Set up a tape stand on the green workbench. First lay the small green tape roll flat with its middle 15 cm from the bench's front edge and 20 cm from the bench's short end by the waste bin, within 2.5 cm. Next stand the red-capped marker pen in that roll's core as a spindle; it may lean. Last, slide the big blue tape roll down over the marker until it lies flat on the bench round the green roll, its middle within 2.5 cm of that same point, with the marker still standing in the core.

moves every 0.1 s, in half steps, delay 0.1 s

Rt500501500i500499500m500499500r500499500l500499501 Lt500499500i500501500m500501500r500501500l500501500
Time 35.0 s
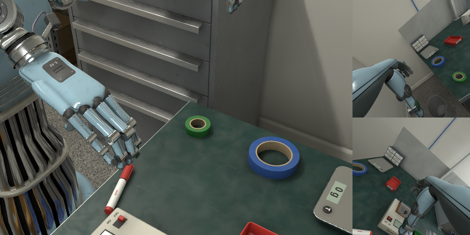C539 R467624391500600500583500445108t516523626i525655627m507655627r489656622l472656603e380616376 L518621512500600500417500555108t516477626i525345627m506345627r489344622l472344603e476626588

Rt500508502i500488500m500488500r500488500l501493503 L496502484500502500500t500492502i500512500m500512500r500512500l500507503
Rt500510502i500488500l500491503 L493506459500504500500t500490502l500508503
Rt500511500i500488500m500488500r500488500l500489501 L489514432499508498500t500491501i500501500m500499500r500505500l500504502
Rt500511499i500488500m500488500r500488500l500489500 L485526411499510498500t500494502i500503501m500502501r500502500l500502500
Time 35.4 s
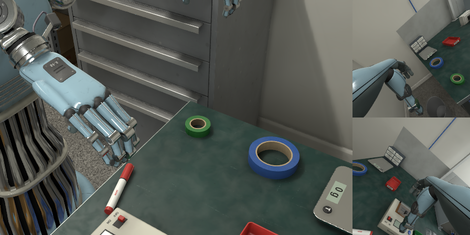C539 R467624391500600500583500445097t516531628i525644627m506644627r489645622l473647607e380616376 L517622506500600501418500557097t516469628i525356627m506355627r489355622l472352606e476623588

Rt500511499i500488500m500488500r500488500l500489499 L485540407497512499500t500499500i500502500m500502500
Ri500488500m500488500r500488500l500489500e500500500 L485554411497512499500t500499498m500504500e527490469
Rt500507499i500488500m500488500r500488500l500489500 L488570421497512499500t500499499m500499500
Rt500509500i500489500m500489500r500489500l500490500 L489580428496512500500t500492500i500504501m500501500
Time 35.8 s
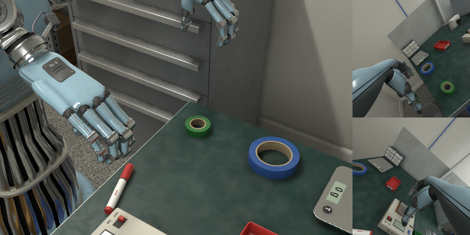C539 R467624391500600500583500445070t516543628i525629627m506630627r489630622l473632606e380616376 L514633487501600501423500563095t516467628i525357628m506355628r489356622l472353606e480614583

R498498501t500512500i500495500m500495500r500495500l500496500 L488586435496512500500t500498501i500502501
R498498501t500512500i500497500m500497500r500497500l500497500 L489590441497512499500t500496501i500504501m500503500
Rt500501500i500497500m500498500 L489592445499512498500t500495500i500505500m500504500
Rt500504501i500494500m500496500 L491592451499512498500t500495500i500504500m500503500
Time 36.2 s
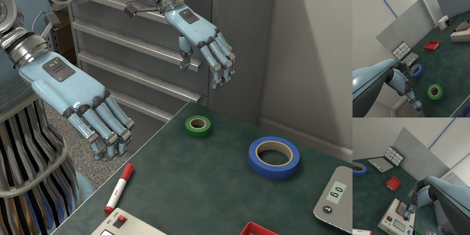C539 R467624391500600500583500445050t516555628i525621627m506621627r489622622l473625606e380616376 L512652473501600499429501570087t516462629i525360629m506357628r489356622l472353606e487627574

Rt500503500i500499500m500499500 L493578459497510499500t500504498i500496499m500499500
Rt500508500i500498500m500499500 L495560471498506501500i500494499
Rt500499500i500502500m500501500 L495536485500504500500
Rt500499499i500502500m500501500 L497516495
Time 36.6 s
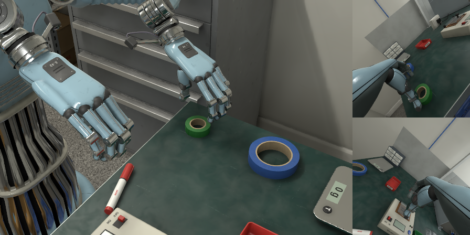C539 R467624391500600500583500445043t516559628i525618627m506619627r489621622l473624606e380616376 L511667465501600499433501574090t516464627i525358628m506357628r489356622l472353606e488640568

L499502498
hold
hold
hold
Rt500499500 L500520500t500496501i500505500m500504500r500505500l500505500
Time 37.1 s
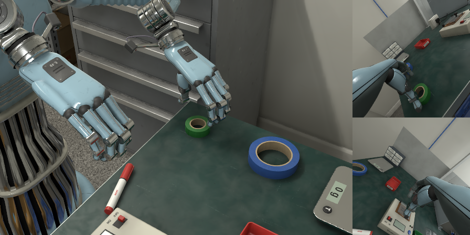C539 R467624391500600500583500445045t516559627i525620627m506620627r489621622l473624606e380616376 L511668465501600499433501575091t516465627i525357627m506357628r489356622l472353606e488641568

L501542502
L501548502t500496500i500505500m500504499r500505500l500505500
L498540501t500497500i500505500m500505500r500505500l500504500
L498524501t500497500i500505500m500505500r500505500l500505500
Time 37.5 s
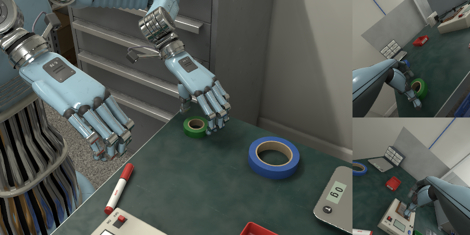C539 R467624391500600500583500445045t516558627i525620627m506620627r489621622l473624606e380616376 L511677465501600499434501575083t516461627i525363627m506361627r489361622l472359606e486645569

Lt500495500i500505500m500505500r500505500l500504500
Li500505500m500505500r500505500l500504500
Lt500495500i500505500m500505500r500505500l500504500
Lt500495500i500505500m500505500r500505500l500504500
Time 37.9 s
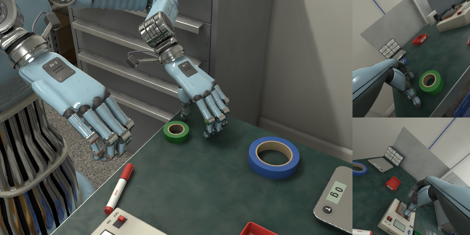C539 R467624391500600500583500445046t516558627i525620627m506620627r489621622l473624606e380616376 L511679465501600499433501575070t516455628i525369627m506368627r489368622l472365607e485647569

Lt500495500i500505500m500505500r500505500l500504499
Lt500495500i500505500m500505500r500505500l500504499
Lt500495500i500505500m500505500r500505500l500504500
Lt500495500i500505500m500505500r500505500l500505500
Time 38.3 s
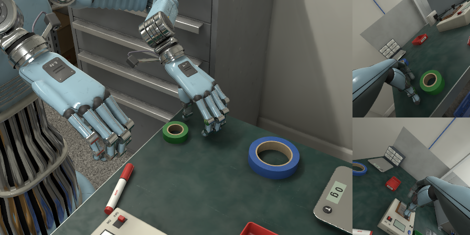C539 R467624390500600500583500445046t516558627i525620627m506620627r489621622l473624606e380616376 L511679465501600499433501575058t517449628i525376627m506374627r489374622l472371606e485647569

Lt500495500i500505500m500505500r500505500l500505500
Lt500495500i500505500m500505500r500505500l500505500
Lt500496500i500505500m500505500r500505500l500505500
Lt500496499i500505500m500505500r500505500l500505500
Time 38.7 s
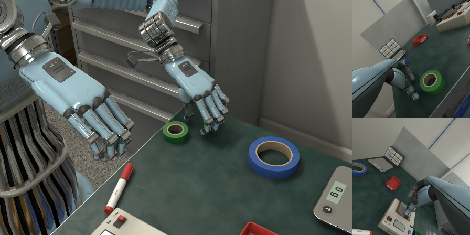C539 R467624390500600500583500445046t516558627i525620627m506620627r489621622l473624606e380616376 L511679465501600499434501575046t517443628i525382627m506380627r489380622l472377606e485647569

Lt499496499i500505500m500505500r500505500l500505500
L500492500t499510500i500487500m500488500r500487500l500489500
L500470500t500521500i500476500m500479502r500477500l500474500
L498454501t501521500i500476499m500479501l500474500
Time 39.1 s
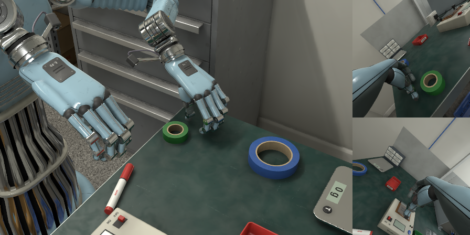C539 R467624391500600500583500445046t516558627i525620627m506620627r489621622l473624606e380616376 L511677465501600499433501575050t516445628i525378628m506378628r489377623l472374607e486646569

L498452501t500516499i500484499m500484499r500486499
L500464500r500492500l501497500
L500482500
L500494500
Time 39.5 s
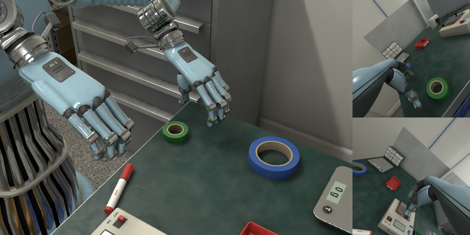C539 R467624391500600500583500445046t516558627i525620627m506620627r489621622l473624606e380616376 L511668465501600499433501575091t516464627i525357627m506357628r489357622l472353606e488642568

hold
hold
L484500495498508501500
L467500487498518501500
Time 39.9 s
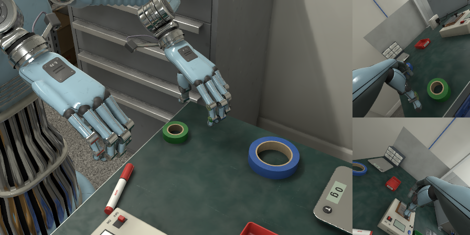C539 R467624391500600500583500445046t516558627i525620627m506620627r489621622l473624606e380616376 L511668465501600499434501575092t516465627i525357627m506357627r489356623l473354606e488641568

L454500483500526500500
L448500481500530500500
L454498485500524500500
L468498489500516500500
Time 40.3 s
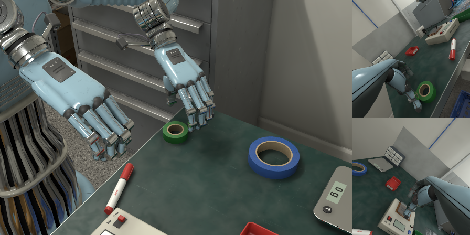C539 R467624390500600500583500445046t516558627i525620627m506620627r489621622l473624606e380616376 L501668461501600499450502587092t516465627i525357627m506357627r489356623l473354606e488641568

L483500493500510500500
hold
hold
hold
L500522500t500496500i500506500m500505500r500504500l500505500
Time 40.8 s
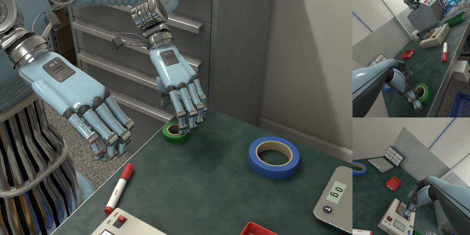C539 R467624391500600500583500445046t516558627i525620627m506620627r489621622l473624606e380616376 L498668459501600499455502590092t516465627i525357627m506357627r489356623l473354606e488641567

L500544500
L500548500t500495501i500506501m500505500r500505500
L502540499t500495500i500506500m500505500r500505500l500504499e490518507
L500526500t500495500i500505500m500505500r500505500l500504500e496508504
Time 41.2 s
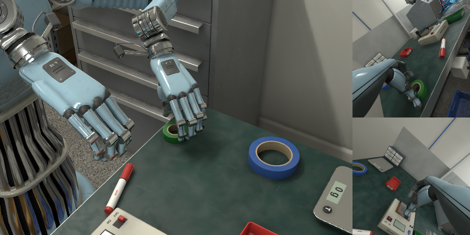C539 R467624391500600500583500445046t516558627i525620627m506620627r489621622l473624606e380616376 L498676459501600499455501589082t516461627i525363627m506362627r489360623l473359607e486646568

Lt500495500i500505500m500505500r500505500l500504500
Lt500495500i500505500m500505500r500505500l499505500
Lt500495500i500505500m500505500r500505500
Lt500495500i500505500m500505500r500505500l500504500
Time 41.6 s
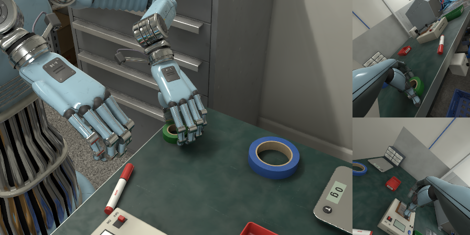C539 R467624391500600500583500445046t516558627i525620627m506620627r489621622l473624606e380616376 L498679459501600499455502589069t516454628i525369627m506368627r489367623l473364606e486647569

Lt500495500i500505500m500505500r500505500l500505500
Lt499500500i500501500m500505500r500505500
Lt500501500m501500500r500505500l500505500
Lt500495500i500503500m500501500r500505500l500505500
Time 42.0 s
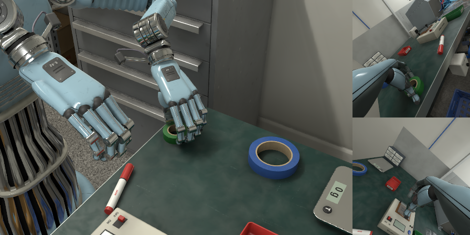C539 R467624391500600500583500445046t516558627i525620627m506620627r489621622l473624606e380616376 L498679459501600499455502589060t516450628i525373627m506373627r489373622l472370606e486647569

Lt500489500i500507500m500502499
Lt500485500i499509500m500504500
Lt501488500i499510500m500505500
L499496498t501488500i499511500m500506500r500502500l500501500
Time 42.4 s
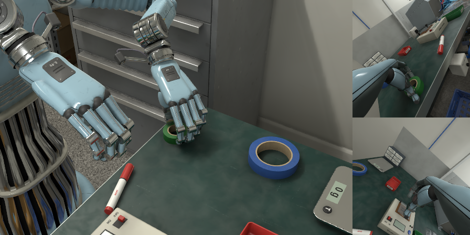C539 R467624391500600500583500445046t516558627i525620627m506620627r489621622l473624606e380616376 L498679459501600499455502589058t516447628i525373627m506373627r489378622l472375606e486647569

L504474494
L507456483
L522462454
L535480422
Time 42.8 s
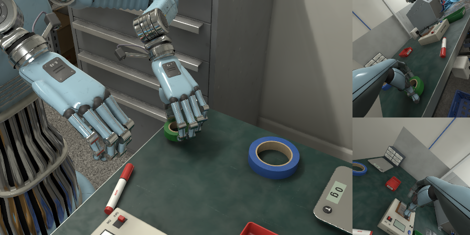C539 R467624391500600500583500445046t516558627i525620627m506620627r489621622l473624606e380616376 L499674458501600499455502589057t516446628i525373627m506373627r489379622l472376606e488645566

L543494407
L541500408
L532514426
L522530451
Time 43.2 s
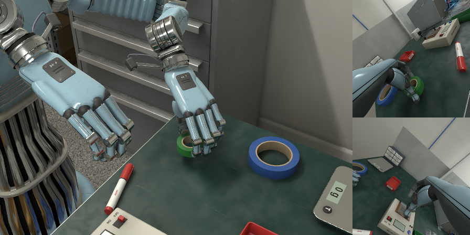C539 R467624390500600500583500445046t516558627i525620627m506620627r489621622l473624606e380616376 L507672439500600499455501590057t516446628i525373627m506373627r489379622l472376606e493647546

L513534476
L505528493
L500518500
hold
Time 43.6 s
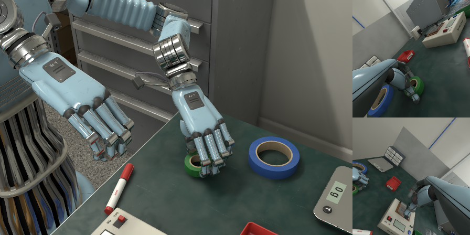C539 R467624391500600500583500445046t516558627i525620627m506620627r489621622l473624606e380616376 L511678432500600499455501589057t516446628i525373627m506373627r489379622l472376606e493651540

hold
hold
R502518517500496500500 L501500502t501491500i499509500m500505500
R502538535500492500500 L501498502t500497500i500503500m500502500
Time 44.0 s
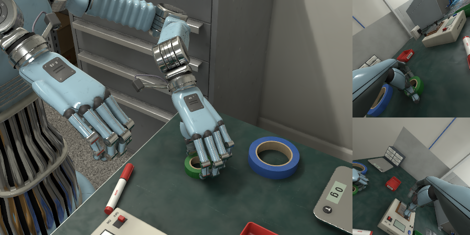C539 R467624391500600500583500445046t516558627i525620627m506620627r489621622l473624606e380616376 L511679432501600499455502589057t516446628i525373627m506373627r489379622l472376606e493652540

R505556551500488500500 L500498500t500501500i500499500m500499500r500499500l500499500
R506568562500484500500 L500494500t500503500i500497500m500497500r500496500l500496500
R506574566500484500500 L500476500t500505500i500495500m500495500r500494500l500494500
R506576566500484500500 L501452502t500516499i500487500m500486500r500483499l501486501
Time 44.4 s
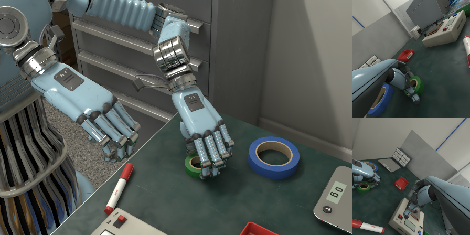C539 R469636401500600500588500452046t516558627i525620627m506620627r489621622l473624606e381623376 L511679432501600499455501589061t516448628i525371627m506371627r489378623l472375606e493651540

R505578564500482500500 L505436506t500514499i500489500m500489500r500485499
R505580560503482501500 L516426510t500509499i500494500m500494500r500488500
R504582554503484501500 L538432522l500495499
R503578547500486500500 L560442535l500495499
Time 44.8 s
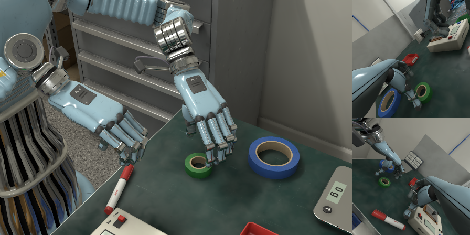C539 R470653415500600500593500464046t516558627i525620627m506620627r489621622l473624606e384633377 L513666433501600499455502589086t516462627i525359627m506359628r489361622l473361607e495645539

R503564537500488500500 L571450543
R502546521500490500500 L573454544
R500524509 L571456540
L566460539
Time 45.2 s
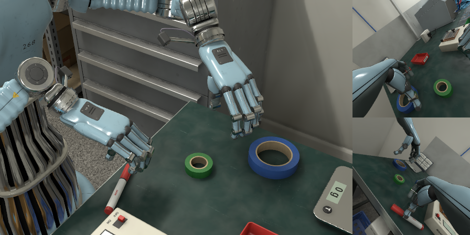C539 R471668423500600499596500473046t516558627i525620627m506620627r489621622l473624606e384643380 L527654442500600499455501590086t516462627i525360627m506360628r489359623l473356606e497637545

L551468531
L535478521
L519490511
hold
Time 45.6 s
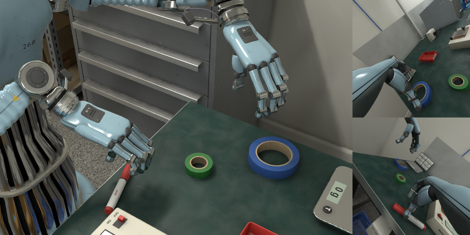C539 R471669423500600500596500474046t516558627i525620627m506620627r489621622l473624606e383643380 L539647448500600498456502590086t516462627i525360627m506360628r489359623l473356606e497632546

L500498500
hold
hold
hold
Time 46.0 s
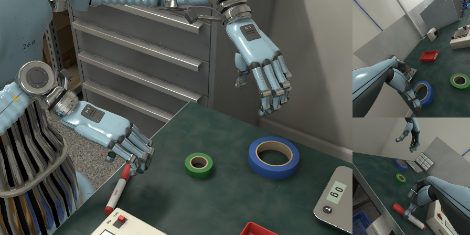C539 R471669423500600500596500474046t516558627i525620627m506620627r489621622l473624606e383643380 L540647449501600499455502589086t516462627i525360627m506360628r489359623l473356606e497632546

R500522500t500505499i500495500m500495500r500495500l500496500
R498542501e487518504
R499548503t500505499i500495500m500495500r500495500l500496500e487522504
R501542502t500505499i500495500m500495500r500495500l500496500e489522505
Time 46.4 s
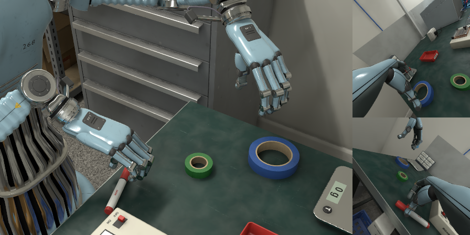C539 R471675423500600500596500474036t517563627i525615627m506616627r489617622l473621606e382646380 L540647449501600499455502589086t516462627i525360627m506360628r489359623l473356606e497632546

R500526500t499505501i500495500m500495500r500495500l500496500
R498506501500502500500t500505501i500495500m500495500r500495500l500496500
Rt500505500i500495500m500495500r500495500l500495500
Rt500505499i500495500m500495500r500495500l500495500
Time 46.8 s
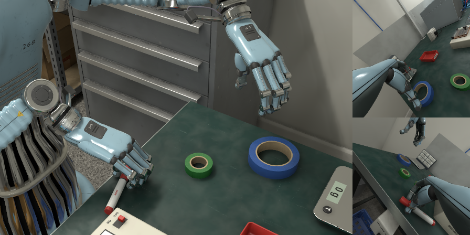C539 R471679423500600500596500473024t516570627i525610627m506610627r489611622l473616606e381649381 L540647449501600499455502589086t516462627i525360627m506360628r489359623l473356606e497632546

Ri500495500m500495500r500495500l500495500
Ri500495500m500495500r500495500l500495500
Rt500499501i500499500m500500499r500495500l500493500
Rt500502500i500498499m500500499r500496500
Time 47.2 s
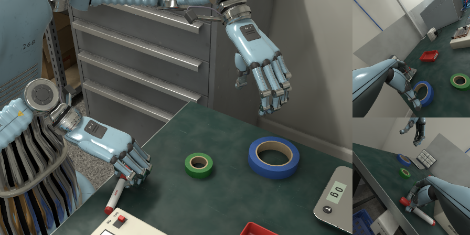C539 R471679423500600500596500473017t516572627i525605628m506605628r489605623l473609606e381649381 L540647449501600499455502589086t516462627i525360627m506360628r489359623l473356606e497632546

Rt501506499i499497499m500499499
Rt501507498i499496499
R499496498502500499500i499492499m500494500r500499500l500496500
R501476497509502496500t501508496
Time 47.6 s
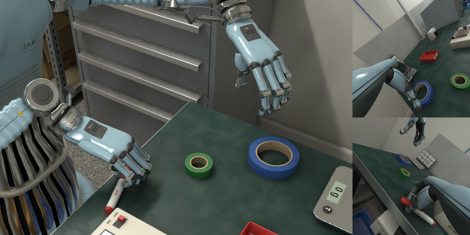C539 R471679423500600500596500473016t516573627i525605627m506606627r489602623l473605606e381649381 L540647449501600499455502589086t516462627i525360627m506360628r489359623l473356606e497632546

R503454496515504490500
R508442498521506488500i499494499r500499500
R515442499527508487500
R527450505530508483500
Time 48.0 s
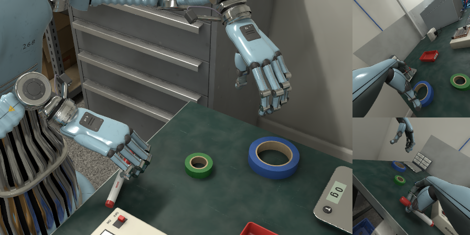C539 R473669423507599513595497469015t516573626i525604628m507605628r489601623l472601606e378646380 L540647449501600499455502589086t516462627i525360627m506360628r489359623l473356606e497632546

R533462508530508483500
R537470511530508483500
R538474508529508481500
R536478509529508481500
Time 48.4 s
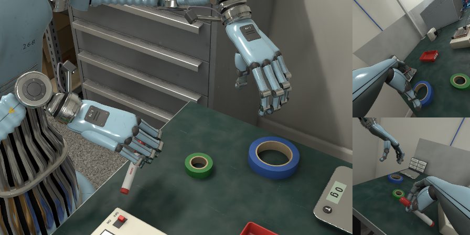C539 R481660426521592534592493462015t516573626i525604628m507605628r489601623l472601606e379649381 L540647449501600499455502589086t516462627i525360627m506360628r489359623l473356606e497632546

R536478509530510483500e510530515
R535480507530510483500
R534480505529508481500
R531484505531508482500
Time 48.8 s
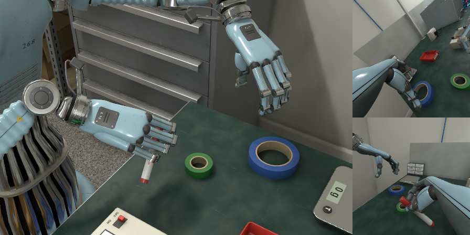C539 R490655429535578552589491454015t516573626i525604628m507605628r489601623l472601606e382656384 L540646449501600499455502589086t516462627i525360627m506360628r489359623l473356606e497632546

R531486505531508482500
R530486503529510481500
R528488502530510483500
R528490502530510483500
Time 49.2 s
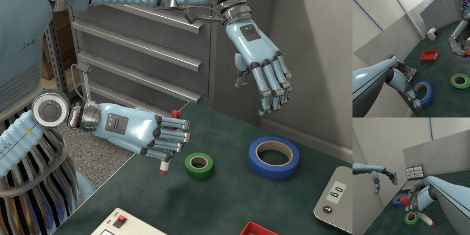C539 R497651430548558565584491447015t516573626i525604628m507605628r489601623l472601606e384666391 L540647449501600499455502589086t516462627i525360627m506360628r489359623l473356606e497632546

R529492504530508483500
R528494502530508483500
R527496500530510483500
R526500503530510483500e510544551
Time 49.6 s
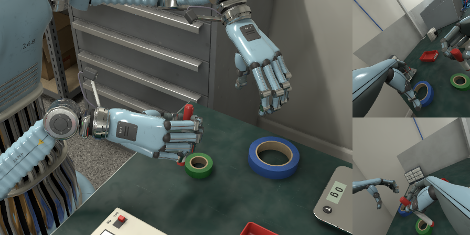C539 R504649430558536573579494440015t516573626i525604628m507605628r489601623l472601606e386676400 L540647449501600499455502589086t516462627i525360627m506360628r489359623l473356606e497632546

R523502502530508483500e509542554
R520506499530508483500e505544560
R514512497526510485500e501542560
R504514496521508488500
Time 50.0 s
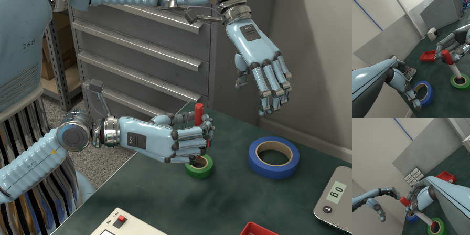C539 R510648430566511574575498434015t516573626i525604628m507605628r489601623l472601606e388685411 L540647449501600499455501589086t516462627i525360627m506360628r489359623l473356606e497632546

R499514494515504490500
R498508496509502496500
hold
hold
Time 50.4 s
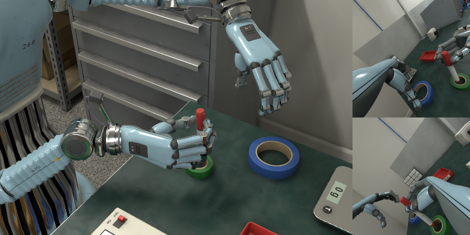C539 R510650429568500573573500432015t516573626i525604628m507605628r489601623l472601606e387690419 L540647449501600499455502589086t516462627i525360627m506360628r489359623l473356606e497632546

hold
R498504496496500504500
R497512495493500508500
R498522496495500507500
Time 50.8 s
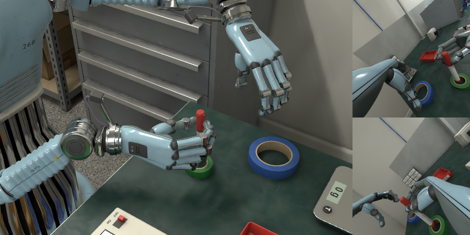C539 R510651429569503573573501431015t516573626i525604628m507605628r489601623l472601606e387690418 L540647449501600499455502589086t516462627i525360627m506360628r489359623l473356606e497632546

R497532499
R498528501498500501500
R500518500
R500508500
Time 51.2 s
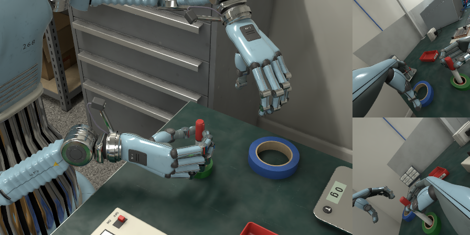C539 R510657429568506573573501431015t516573626i525604628m507605628r489601623l472601606e384690418 L540647449501600499455502589086t516462627i525360627m506360628r489359623l473356606e497632546

hold
hold
Rt500504499i500497499m500498499 L509510496496500509500t500507501i500489500m500488500r500487500l499487495
R500502500t500499500i500499500m500499500 L521522488491500518500t501511500m500485499r500488500l500490498
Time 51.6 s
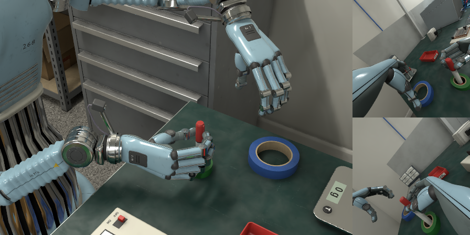C539 R510658429568506573573501431015t516573626i525604628m507605628r489601623l472601606e384691419 L540647449500600498455502589087t516463627i525359627m506359628r489359623l473355606e497632546

R500502500t500498500i500502500m500502500r500502500l500502500 L531534482488500526500t501510500i500489500l500492498
Rt500497501i500504500m500505500r500505500l500505500 L537540480486500529500t500510498i500494499m500495499r500495499l501502503
Rt500493501i500511500m500509500r500512500l500516500 L539542479485500532500i500496500r500496500l500499500
R496498497t500486501i500516500m500515500r500513501l500517499 L539544479486500534500
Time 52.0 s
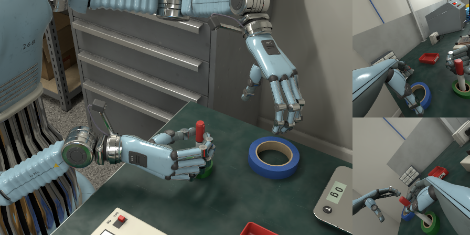C539 R510659429569506573573501431022t516570627i525607628m507608628r489604623l472605607e384691419 L546655444479597489455501590108t516475627i525346627m506345627r489346622l473346604e497636539

R481496480t500486501i500511500m500511500r500513500l501513499 L535544480486498531500t500502499
R466488463t500495500m500506499r500509499l500509500 L532546484487498529500
R463460461t500499500l500505500 L523538488489498523500
R471430465e491466446 L514526493493498517500
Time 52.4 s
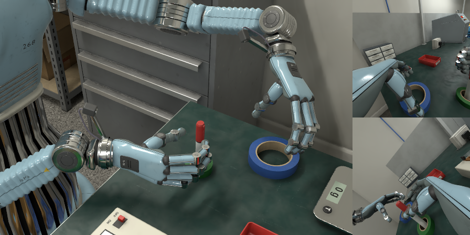C539 R505657423569506572572501431048t516556630i525620628m507620627r489619622l473622606e380690415 L553664440456587479456499590108t516476626i525344627m506345627r489344623l472345604e497638525

R484408477r500501500e515458445 L508514498497498508500
R493396486e535454454
R498392492e546452457 L501500502
R498392492e549446460
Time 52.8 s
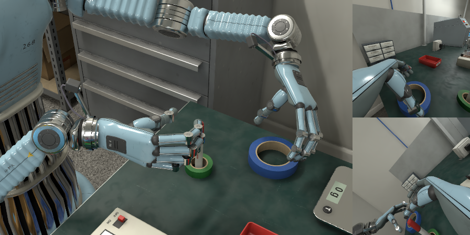C539 R502636418569506573573501431046t516558628i525620628m507620627r489621622l473624606e383681404 L554666439451584477455499589108t516476626i525344627m506345627r489344623l472345604e497636519

R498396492e548442463
R498400492
R499420494
R498444496
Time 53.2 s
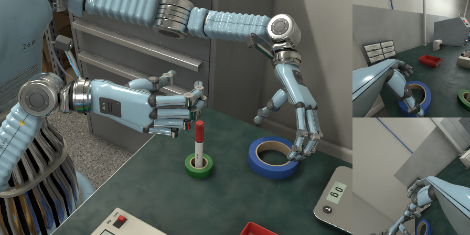C539 R502613416568506573573501431046t516558628i525620628m507620627r489621622l473624606e393669396 L554667439451584477455499589108t516476626i525344627m506345627r489344623l472345604e497636519

R498470496
R499490498
hold
hold
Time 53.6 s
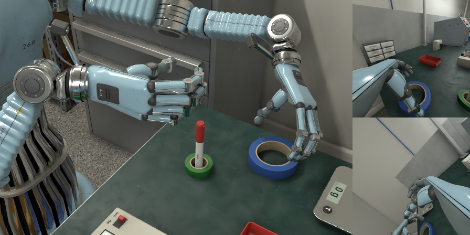C539 R502608416569506573573501431046t516558628i525620628m507620627r489621622l473624606e397664393 L554667439451584477455499589108t516476626i525344627m506345627r489344623l472345604e497636519

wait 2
Lt500504499i500496497m500497499r500499499
Lt500509497i500490494m500492496r500495497l500497497
Lt500513494i500487492m500488493r500490494l500493493
Lt500512493i500490493m500488492r500488492
